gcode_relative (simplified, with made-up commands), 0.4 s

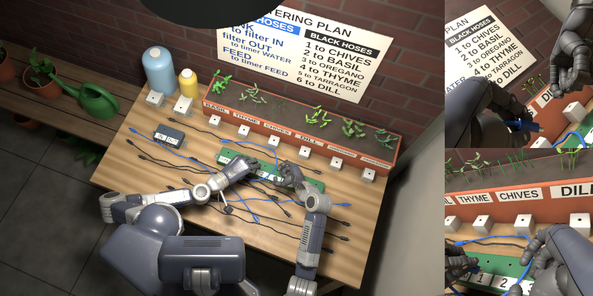R 521 86 952, -28 73 -62, 96 27 -12, 14, tips 17 26 106, 17 67 107, 7 43 74, -10 40 66, -21 39 59. L 498 163 967, 76 -17 -63, -58 26 -77, 0, tips 15 -40 124, 26 -59 127, 6 -49 124, -10 -44 55, -22 -42 51. Base. Camera -24 -114 2372, 33 27 -91, 61 -79 -2

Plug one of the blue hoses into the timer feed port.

T1 G91 G1 X-14.7 Y23.6 Z-2.3 A-2.7 B6.8 C-0.2 S13.5
T2 G91 G1 X-3.7 Y-8.2 Z1.7 A-6.7 B-2.1 C-1.8 S0.0
